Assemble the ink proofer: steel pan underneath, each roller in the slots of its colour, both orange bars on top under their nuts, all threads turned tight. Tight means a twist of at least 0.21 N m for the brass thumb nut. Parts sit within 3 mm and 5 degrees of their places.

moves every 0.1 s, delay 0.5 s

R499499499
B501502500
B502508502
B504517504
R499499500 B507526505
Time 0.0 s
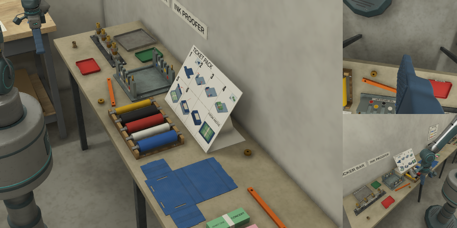C538 R357753696500600500470500595090e348625625

B509535507
B511542508
B512548510
B513554511
R499499499 B515559512
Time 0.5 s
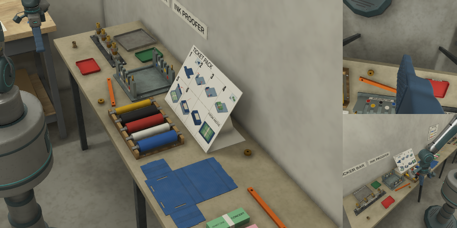C538 R355753705500600500469500595090e348626632

B516563513
B516566514
B517568514
B517569514
B517568514
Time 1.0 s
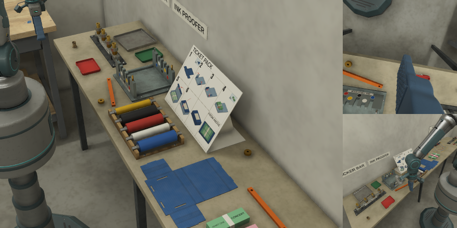C538 R349753731500600500465500594090e344626660

B517566513
B516564513
B515560512
B514555511
B512549510
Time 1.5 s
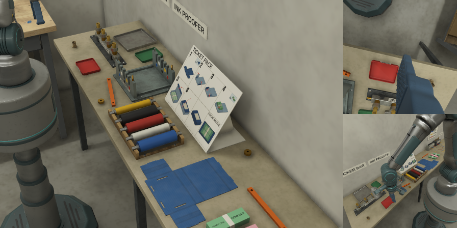C538 R338753769500600500461500592090e337626698

B510542509
B509535507
B507527505
B505518504
B503510502
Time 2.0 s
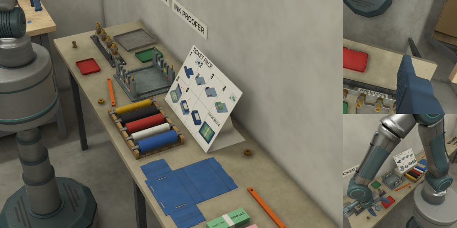C538 R328753801500600500457500590090e329625729

hold
hold
hold
hold
hold
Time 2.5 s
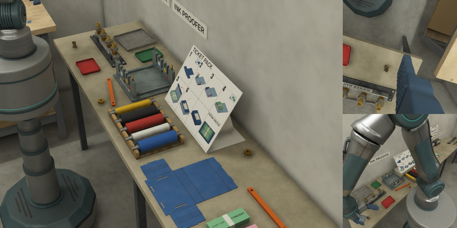C538 R323753814500600500455500589090e326625742

R499501499
R500506498e500508501
R500514498e500516500
R500521498e500522501
R499525498e500523504
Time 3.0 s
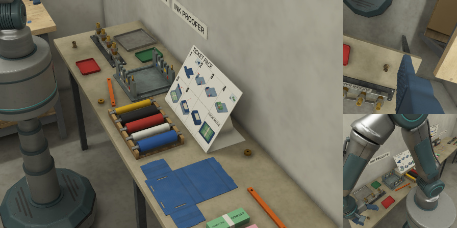C538 R323753814500600500455500589090e326626743

R499524498e500522504
R499520499e500521502
R500518499e500521501
R500518498e500521500
R500519498e500521500
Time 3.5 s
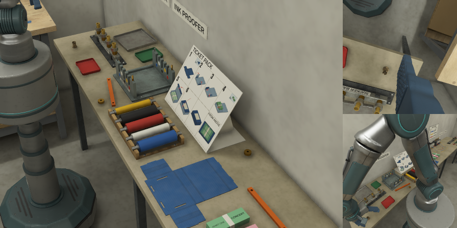C538 R323762814500600500455500589090e326634744

R499518498e500521500
R499513499e500520497
R500505499
hold
hold
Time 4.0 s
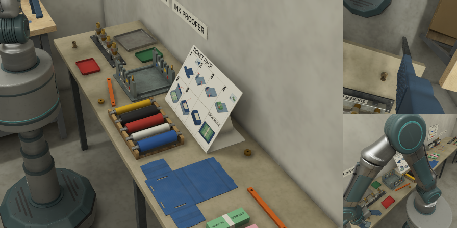C538 R323774814500600500455500589090e326645744

hold
hold
R507499500501497500460
R516499501501494500460
R528499504501490501460
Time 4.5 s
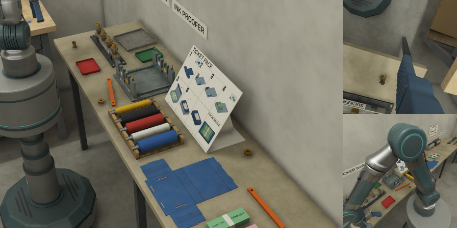C538 R323777814500600500455500589090e326650743

R538499506502487501468
R546499507502484502500
R550499508502482502500
R552499508503481502500
R552499508503481501500
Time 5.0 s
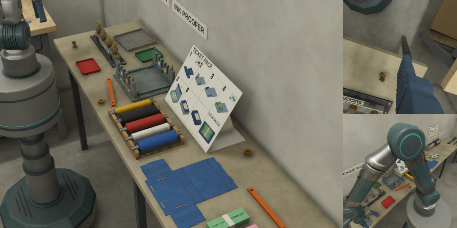C538 R332778816499600501445498584045e329650743

R552499508502481501500
R552499508502481502500
R552499508502481502500
R552499508501481502500
R551499508501481502500
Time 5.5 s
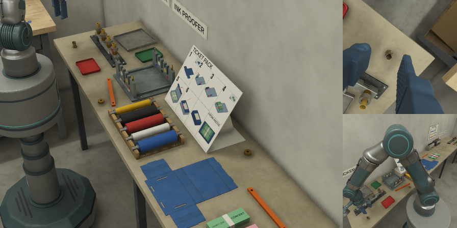C538 R357778820494600504423492563040e340652747

R552501508501481502500
R551506507501480502500
R549513506501479503500
R544522506501478503500
R540531505501478503500
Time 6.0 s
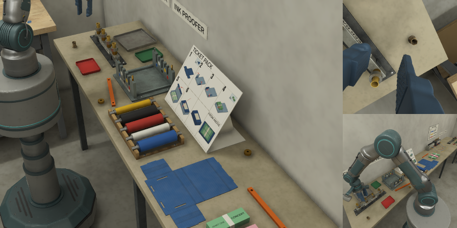C538 R385778825487599504406487532040e355660754

R532539504500478502500
R525545502500479502500
R520548501500481502500
R518548501500482502500
R515543501499483502500
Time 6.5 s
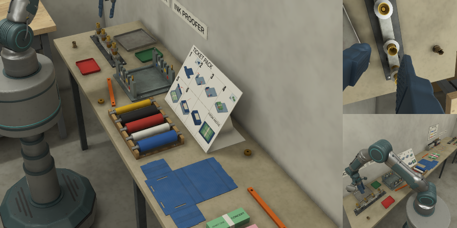C538 R411787829480598498402480493040e373676765

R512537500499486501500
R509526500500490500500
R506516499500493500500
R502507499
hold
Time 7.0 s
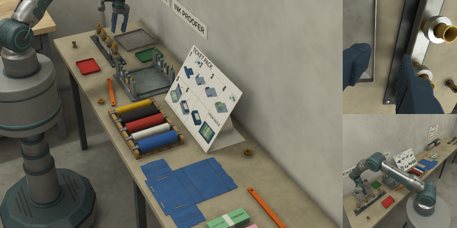C538 R423815831477597488413474457040e386699775

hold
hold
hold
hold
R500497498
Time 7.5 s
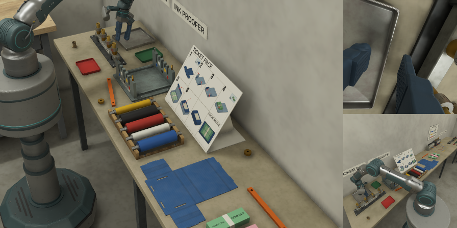C538 R426822831478597486417474450040e388708778

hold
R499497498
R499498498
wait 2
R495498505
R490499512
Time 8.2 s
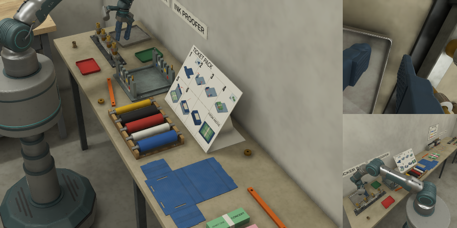C538 R426821831478597486417474450040e388707778

R485499519
R484499522500499500500
R486499519
R490499512
R494498505
hold
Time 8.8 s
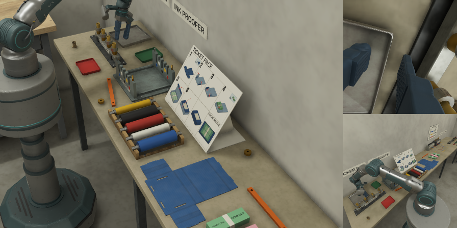C538 R423821834478597486417474450040e386709781

hold
hold
R499505503498500505472
R498512506496500508500
R498518505496500507500
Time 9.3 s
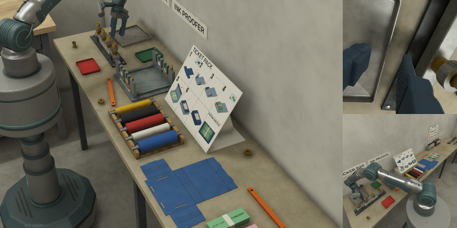C538 R418821842478597486418474449040e383712784

R497518502497500505500
R498515500
R499512499
R499509498
R499508498
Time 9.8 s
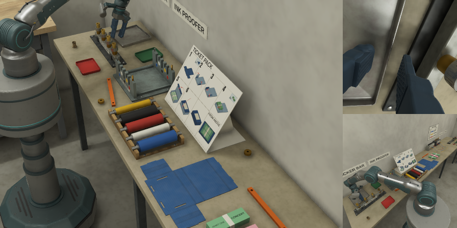C538 R417826845470594482420465451013e386725786

hold
R498507497
hold
hold
R498507497499500501491
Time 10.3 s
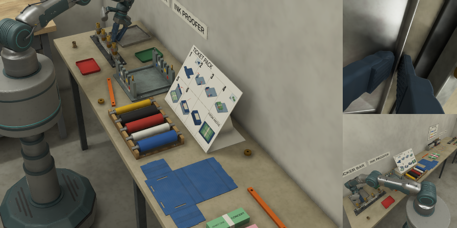C538 R417831845469593481421464451009e386732787

hold
hold
hold
hold
hold
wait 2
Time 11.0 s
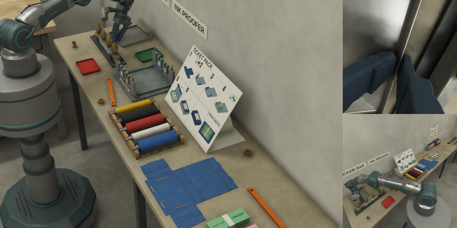C538 R417832845469593481421464451004e387734787

R498502497501500498500
R498498497503500496500
R499497498504500493500
R500496498506500491500
R501494499508500488500
R501491500509500486500
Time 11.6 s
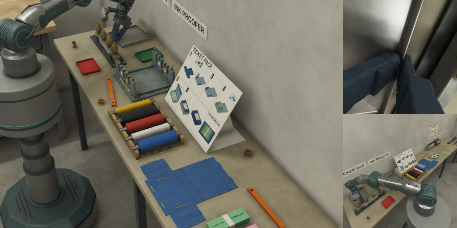C538 R417832845469593481421463451003e386732787

R501486500508500486500
R502480499507501489500
R503469494504505493500
R504458488502511496500
R505453482501515498500
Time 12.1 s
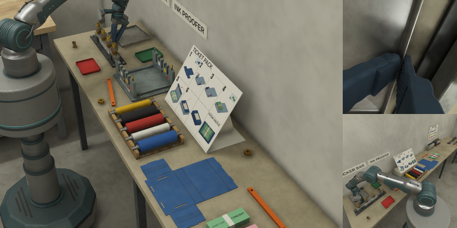C538 R418831845485599491416483448002e381712785

R506455478500517499500
R507460476500519500500
R507465475500519500500
R508471471500519500500
R510477467500518499500
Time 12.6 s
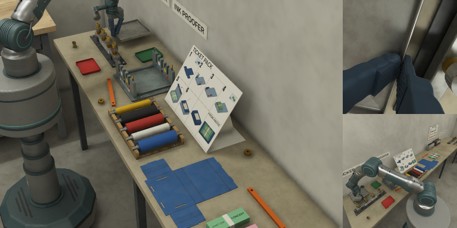C538 R419816843500600500409500458002e376692778

R511483463499518499500
R511487461499519500500
R512492459500519500500
R513496456500518499500
R513498455499518499500
